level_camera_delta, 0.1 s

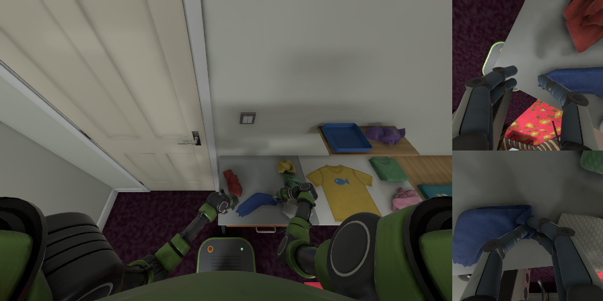R 326 969 290, -11 99 3, 97 11 -23, 0, tips 0 -5 145, 12 7 146, -12 7 147. L 19 924 233, 0 100 0, 88 0 48, 34, tips 0 26 146, 12 -25 147, -12 -25 147. Base. Head 0 55. Camera 1798, 0 82 57, 100 0 0

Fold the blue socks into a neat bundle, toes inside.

R500500500503500511500t500531479i500477488m500474485 L539516497501497500499t500501500i500500500m500500500 B500500500
